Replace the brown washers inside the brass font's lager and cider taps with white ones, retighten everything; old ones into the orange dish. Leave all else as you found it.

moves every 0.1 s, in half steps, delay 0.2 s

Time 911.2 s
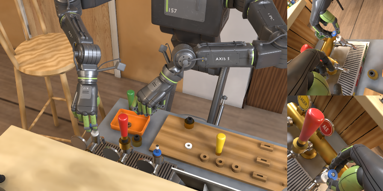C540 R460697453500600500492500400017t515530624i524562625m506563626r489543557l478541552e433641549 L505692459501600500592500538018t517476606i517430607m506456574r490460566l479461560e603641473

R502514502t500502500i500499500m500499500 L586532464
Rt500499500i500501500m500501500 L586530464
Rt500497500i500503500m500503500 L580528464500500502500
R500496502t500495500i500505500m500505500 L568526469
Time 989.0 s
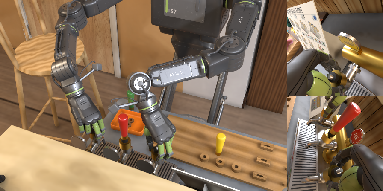C540 R459705453500600500556500417029t515526624i525570625m506570625r490540561l479540555e437649546 L509704430500600500444500583029t516475624i525431625m505430625r490460560l479461555e565648479

R502496502500568500500t504528490r500501498l500501498e496484502 L504498502500568500500l500499498
R502498502500568500500e502510500 L504498500500566500500i497516495l500499498
R500498502500576500500r500501498l500501498 L504498500500574502500r499499499
R500496500500582502500 L504498500500582502500
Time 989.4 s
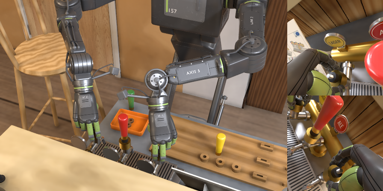C540 R459705453500600500516500401029t514526624i525570625m506570625r490540558l479541553e433643549 L509704430500600500485500599029t516475624i524431625m506430625r491459557l479460552e580646475

R502496500500584502500 L504498500500584502500
R500496500500584500500t503522493i497487496m500488496r499501499 L504498500500582502500r500498499l500499500e544488496
R500496500500582500500t502520494i497488497m500490497 L502498500500582500500
R500496500500578502500r499502499 L502498500500578500500
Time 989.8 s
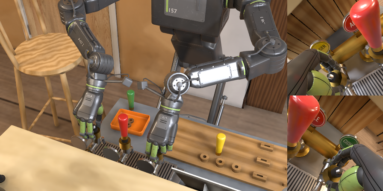C540 R460705453500600500451500413029t515525624i525569625m506569625r490541556l478542551e437644545 L509704430500600500549500587029t516475624i524431625m506430625r490458556l478459551e594646473

R500496502500574502500t502522494 L502498500500574502500
R500496502500572500500t503525492i498487497m499489496r500501500e560504453 L502498500500572502500
R500496502500572500500t503527491i498486496 L500496500500572502500
R500496502500572500500t503522494i498489497m500490497 L500496500500572502500
